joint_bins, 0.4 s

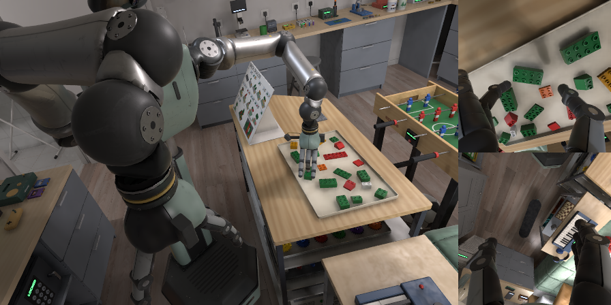R joints 136 12 -146 59 -83 59 27, 632 -263 1284, 0 0 -100, 0 100 0, 126, tips 0 -75 145, 23 74 147, 0 74 147, -23 74 147. L joints 45 80 -67 114 -73 -15 58, 371 424 868, 0 -1 -100, -46 89 -1, 80, tips 0 50 145, 23 -102 129, 0 -48 146, -23 -100 131. Torso joints 805. Base. Camera 870 -324 1631, -65 47 -60, 68 71 -17

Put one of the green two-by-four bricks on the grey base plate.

129 127 127 127 127 130 127 255 128 128 128 128 128 128 128 128 128 128 128 128 141 118 111 122 131 124 118 162 128 128 128 128 128 128 128 128 128 128 128 128 126 128 128 128
